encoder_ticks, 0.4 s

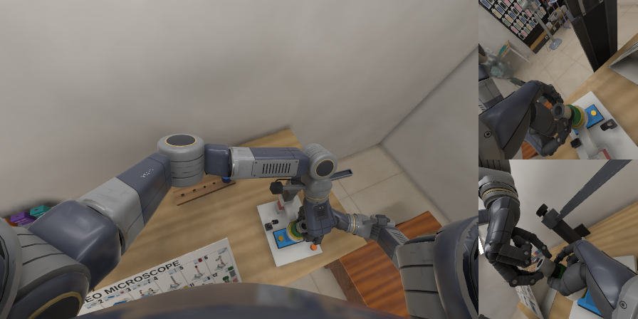R joints 99 37 -120 49 135 -93 -53, 245 -203 179, -45 89 -7, 89 46 3, 17, tips 19 24 124, 21 67 125, 6 45 63, -10 43 56, -22 41 51. L joints -25 58 -80 58 91 -77 -89, 237 -193 215, 7 0 -100, 97 24 7, 30, tips 16 -24 124, 24 -69 125, 6 -69 125, -10 -43 56, -22 -42 51. Torso joints 829. Base. Head 0 60. Camera 99 -3 853, 49 0 -87, 0 -100 0
3172,2466,681,2604,3587,996,1445,17,19,24,124,21,67,125,6,45,63,-10,43,56,-22,41,51,1760,2707,1133,2712,3085,1168,1031,30,16,-24,124,24,-69,125,6,-69,125,-10,-43,56,-22,-42,51,829,0,0,2048,2048,2734

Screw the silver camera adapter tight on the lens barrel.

3172,2465,681,2604,3587,995,1443,1,22,55,112,20,39,114,6,44,63,-11,43,55,-22,41,51,1512,2798,1110,2422,3112,928,538,15,16,-30,123,24,-64,124,6,-67,124,-10,-43,57,-22,-41,52,830,0,0,2048,2049,2733
